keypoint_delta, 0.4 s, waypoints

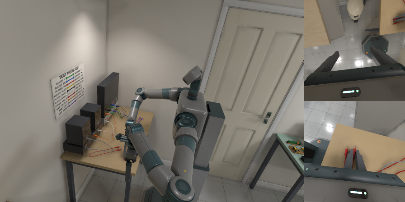R -68 1101 1099, -3 84 -55, -100 0 5, 11. L -9 803 716, 0 100 0, 16 0 99, 128. Base. Camera 1918, 6 46 89, 99 -13 0

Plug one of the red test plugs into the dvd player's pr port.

R500487500488500501510500500 L500500500500500500500500500 B500500500
